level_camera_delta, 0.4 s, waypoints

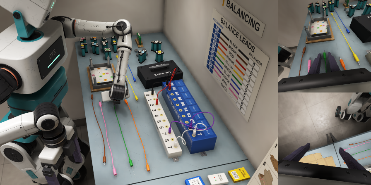R -222 790 550, 9 100 -2, 25 0 97, 128. L -137 964 1147, -18 71 68, 97 0 26, 30. Base. Camera 982, 0 63 78, 100 0 0

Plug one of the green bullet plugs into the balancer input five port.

R500500500 L500500500500500500470
